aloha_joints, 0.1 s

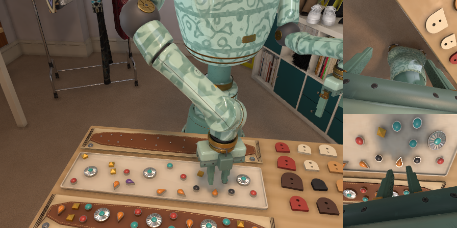R joints 64 45 -101 72 -119 64 -146, 457 -339 69, 0 1 -100, 33 94 0, 26. L joints 14 -4 -9 93 46 -131 57, 408 171 101, 0 0 -100, 0 -100 0, 110. Torso joints 448. Base. Camera 845 -683 628, -73 39 -57, 48 88 -1
[0.238, -0.062, -0.157, 1.618, 0.799, -2.285, 0.990, 1.00, 1.121, 0.785, -1.757, 1.258, -2.077, 1.123, -2.541, 0.24, 0.448, 0.000, 0.000, 0.000]

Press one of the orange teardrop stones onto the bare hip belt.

[0.239, -0.062, -0.158, 1.618, 0.799, -2.285, 0.989, 1.00, 1.107, 0.773, -1.752, 1.222, -2.070, 1.104, -2.547, 0.24, 0.448, 0.000, 0.000, 0.000]
